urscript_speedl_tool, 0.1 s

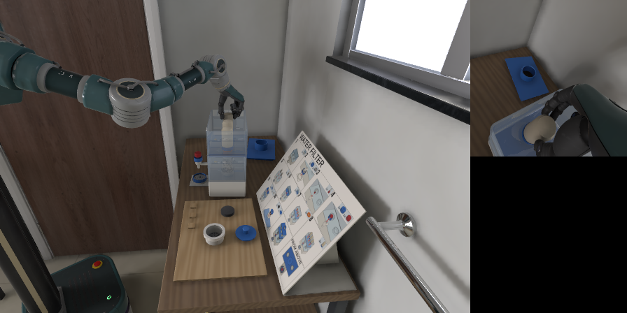R -26 362 984, -16 99 6, 84 11 54, 36, tips 15 20 124, 24 71 126, 6 71 125, -9 40 66, -22 39 59. Base. Camera 628, 0 49 87, 100 0 0

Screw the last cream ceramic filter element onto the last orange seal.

speedl(in_tool([0.000, 0.006, 0.006, -0.20, 0.08, 1.31]), a=5)
rq_move(200)
set_thumb([-0.003, 0.048, -0.009])
set_index([0.000, -0.023, -0.009])
set_middle([0.000, -0.025, 0.001])
set_ring([0.000, 0.001, -0.019])
set_little([0.009, 0.000, -0.012])
set_base([0.000, 0.000, 0.00])
